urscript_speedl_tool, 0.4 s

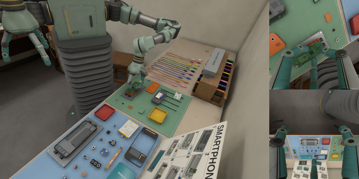R -352 270 485, 0 100 0, 89 0 45, 142, tips 0 -82 147, 71 41 147, -71 41 147. L 21 533 651, -14 97 -21, -53 -25 -81, 35, tips 0 24 146, 23 -12 147, -23 -13 147. Base. Camera 584, 4 65 76, 100 -6 0

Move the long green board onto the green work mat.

speedl(in_tool([0.000, 0.000, 0.000, 0.00, 0.00, 0.00]), a=5) # right
rq_move(0) # right
set_thumb([0.000, 0.000, 0.000]) # right
set_index([0.000, 0.000, 0.000]) # right
set_middle([0.000, 0.000, 0.000]) # right
speedl(in_tool([0.140, 0.053, 0.020, 0.00, 0.02, 0.00]), a=5) # left
rq_move(198) # left
set_thumb([0.000, 0.000, 0.000]) # left
set_index([-0.004, -0.002, 0.001]) # left
set_middle([0.004, 0.000, 0.001]) # left
set_base([0.000, 0.000, 0.000])
